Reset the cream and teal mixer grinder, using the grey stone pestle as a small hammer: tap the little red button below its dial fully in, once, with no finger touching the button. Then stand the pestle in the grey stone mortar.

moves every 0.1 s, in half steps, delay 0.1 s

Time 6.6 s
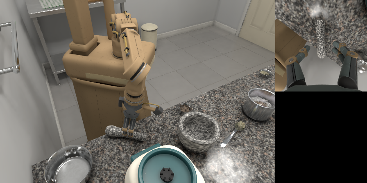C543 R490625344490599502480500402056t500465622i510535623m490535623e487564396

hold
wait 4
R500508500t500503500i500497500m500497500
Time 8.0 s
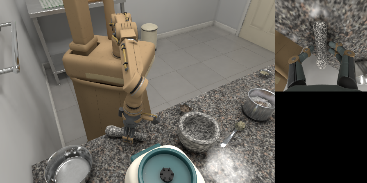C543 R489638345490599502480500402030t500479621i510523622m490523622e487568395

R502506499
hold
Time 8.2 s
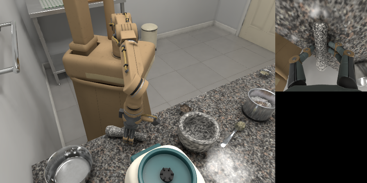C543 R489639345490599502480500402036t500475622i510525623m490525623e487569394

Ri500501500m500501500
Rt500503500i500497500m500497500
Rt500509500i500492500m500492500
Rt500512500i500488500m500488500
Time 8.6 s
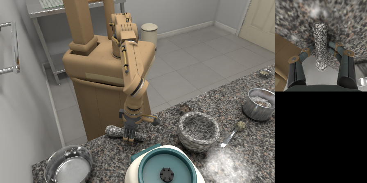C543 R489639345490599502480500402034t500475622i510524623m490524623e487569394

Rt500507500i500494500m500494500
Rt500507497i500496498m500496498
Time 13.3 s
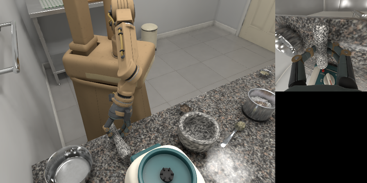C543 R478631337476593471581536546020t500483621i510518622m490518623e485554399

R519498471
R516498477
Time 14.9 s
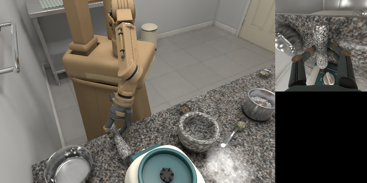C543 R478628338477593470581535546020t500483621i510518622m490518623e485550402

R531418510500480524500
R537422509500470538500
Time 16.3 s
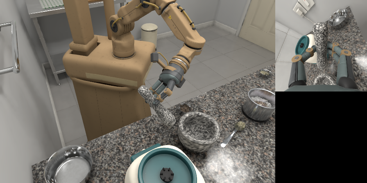C543 R510593340444536425449556565020t500483621i510518622m490518623e511547417

R555488498501460548500
R555492498501460548500
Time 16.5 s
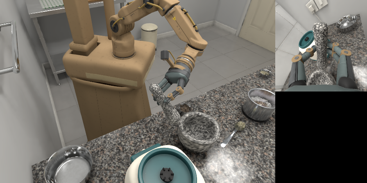C543 R517591340450527417430544556020t500483621i510518622m490518623e513547418

R555496498501460548500
R561498498501460548500
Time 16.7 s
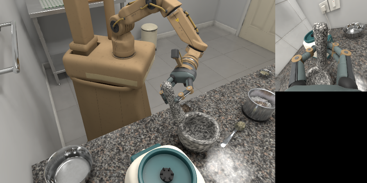C543 R523590340459518410415529544020t500483621i510517622m490517622e514548419

R568502499501462544500
R572508499501472530500
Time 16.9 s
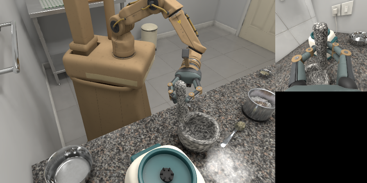C543 R530590340471512405406512531020t500483621i510517622m490517622e516550420

R568510499500484518500
R552510497500492509500
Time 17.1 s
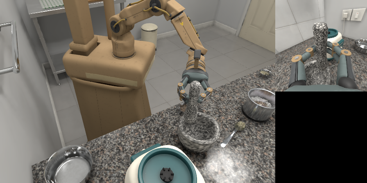C543 R539591340478510403403502522020t500483622i510517622m490517622e519553420

R535508499
R520506499
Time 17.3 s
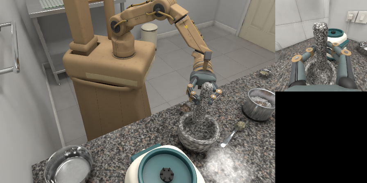C543 R544592339480509402402499520020t500483622i510517622m490517622e521556420

R509504500
hold
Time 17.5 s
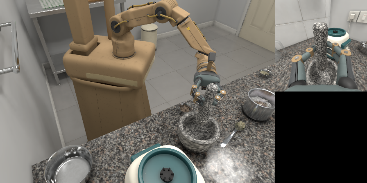C543 R546593340480509402402499520020t500483622i510517622m490517622e521558420

R500498500
hold
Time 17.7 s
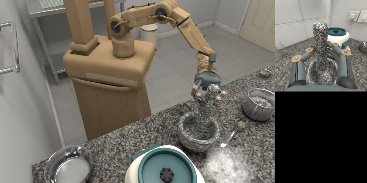C543 R546593340480509402402500520020t500483622i510517622m490517622e521558420

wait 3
R499500498
hold
R497500499
hold
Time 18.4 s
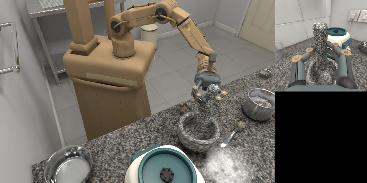C543 R546593339480509402402500520020t500483622i510517622m490517622e521558420

hold
hold
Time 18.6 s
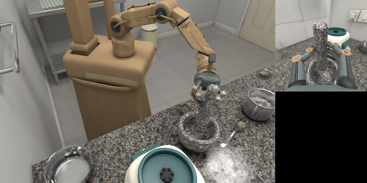C543 R546593339480509402402500520020t500483622i510517622m490517622e521558420

R499508498
R499520498
R498540501
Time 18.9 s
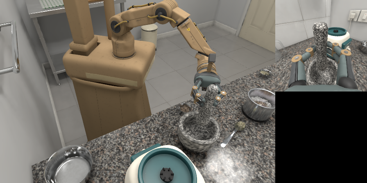C543 R546595339480509402402500520020t500483622i510517622m490517622e522559419

R498556501
R498560501501502502500
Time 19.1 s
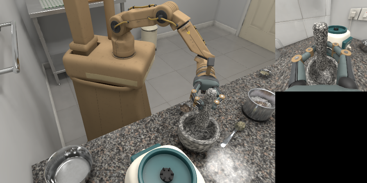C543 R545600340480509402402500520020t500483622i510517622m490517622e523563419

R497558499
R500546500
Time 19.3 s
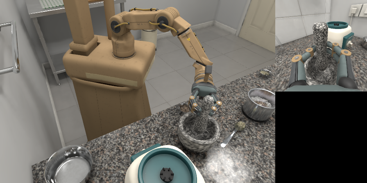C543 R545607340479509403402499521020t500483622i510517622m490517622e524569418

R500532500
R498522501
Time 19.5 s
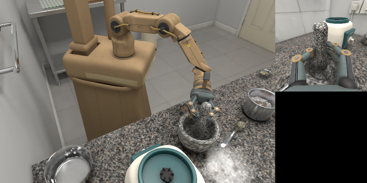C543 R545612339479509403402499521020t500483622i510517622m490517622e525572418

R499514498
R499510498
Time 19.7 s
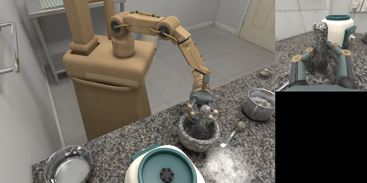C543 R545614340479509403402499521020t500483622i510517622m490517622e525573417

R500504500
R500502500
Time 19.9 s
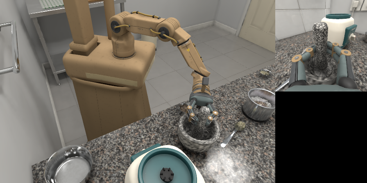C543 R545615339479509403402499521020t500483622i510517622m490517622e525574417

R500502500
hold
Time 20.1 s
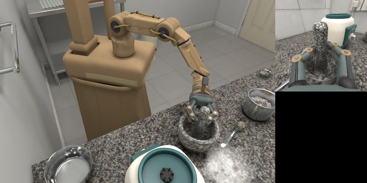C543 R545615340479509403402499521020t500483622i510517622m490517622e525574417

hold
Rt500519492i500483494m500482493
Rt500507498i500494498m500494498
R499500498t500499500i500501500m500501500
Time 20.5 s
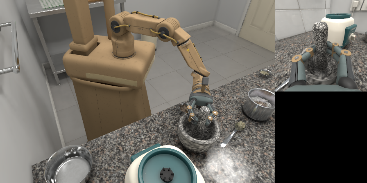C543 R545615340479509403402499521021t500482622i510518623m490517622e525574417

Rt500499500i500501500m500501500
Rt500499500i500501500m500502500
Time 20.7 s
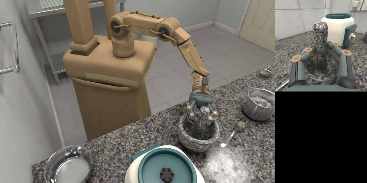C543 R545615340479509403402499521024t500481622i510519623m490519623e525574417

Rt500498500i500502500m500502500
Rt500494500i500506500m500505500
R500500500t500488500i500512500m500511500
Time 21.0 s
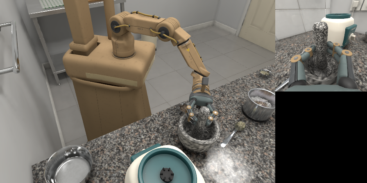C543 R545615340479509403402499521027t500479622i510520623m490520623e525574417

R502498504t500484500i500515500m500516500
R502496510m500512500
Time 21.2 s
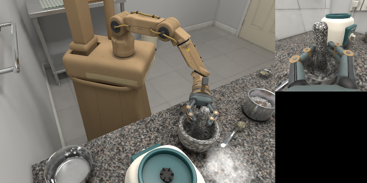C543 R545615340479509403402499521040t500472622i510527623m490527623e525573418

R506490522
R507478534m500503500
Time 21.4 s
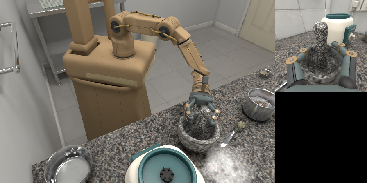C543 R546614341479509403402499521056t500464622i510534623m490535623e525572419

R509458547
R511442555
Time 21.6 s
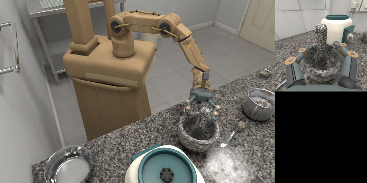C543 R547611346479509403402499521059t500463622i510536623m490536623e526566422

R511436550
R508438540
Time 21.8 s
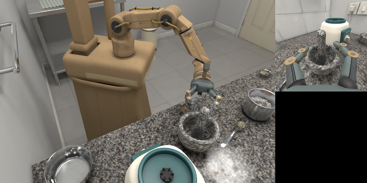C543 R548604352480509403402499520059t500463622i510536623m490536623e526559426

R506454526
R502470514
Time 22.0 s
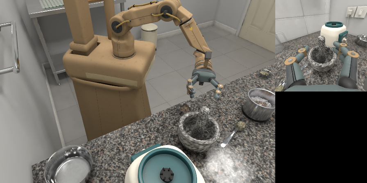C543 R549597357480510403402499520059t500463622i510536623m490536623e525555429

R500486504
hold
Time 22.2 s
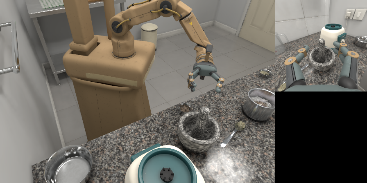C543 R549595358479509403402499521059t500463622i510536623m490536623e525554429

hold
hold
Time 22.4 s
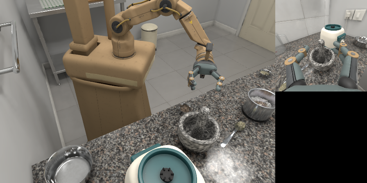C543 R549595358479509403402499521059t500463622i510536623m490536623e525554429

hold
R501500497
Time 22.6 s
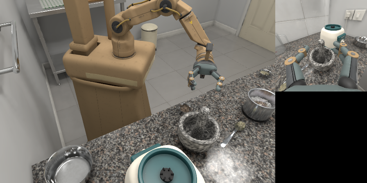C543 R549595358479509403402499521059t500463622i510536623m490536623e525554429

hold
hold
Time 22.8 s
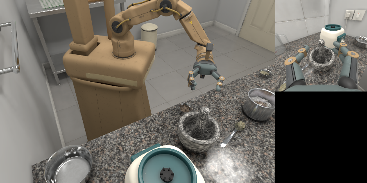C543 R549595358479509403402499521059t500463622i510536623m490536623e525554429

hold
hold
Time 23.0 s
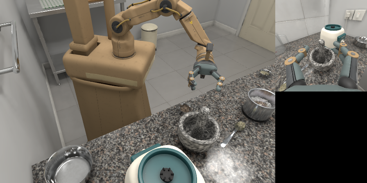C543 R549595358479509403402499521059t500463622i510536623m490536623e525554429

done
